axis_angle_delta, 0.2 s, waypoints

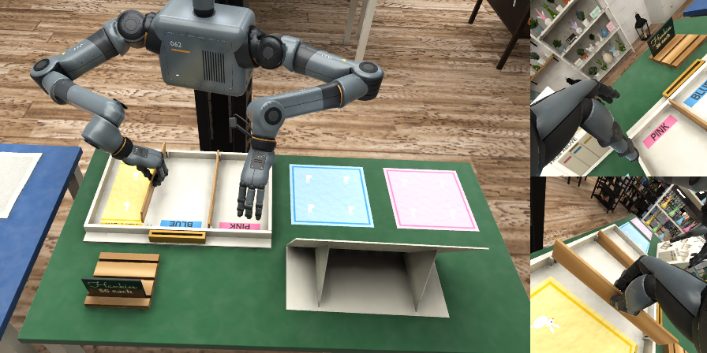R 441 -51 882, -1 3 -100, -30 95 3, 2, tips 17 36 123, 24 54 125, 6 53 123, -13 50 121. L 518 260 974, 0 1 -100, -100 0 0, 96, tips 17 13 122, 29 -106 123, 6 -107 125, -18 -107 121. Base. Camera 1202 413 1825, -66 -11 -74, -21 98 4

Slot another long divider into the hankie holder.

right position: -0.1 0.1 -0.1; rotation: 0.86 0.45 0.24 2.1; gripper: 0.0; thumb: 0.2 1.2 -0.4; index: -0.1 -0.7 -0.3; middle: 0.0 -0.2 -0.1; ring: 0.0 -0.2 -0.1
left position: 0.0 0.0 0.0; thumb: 0.0 0.0 0.0; ring: 0.0 0.0 0.0
base: 0.0 0.0 0.0
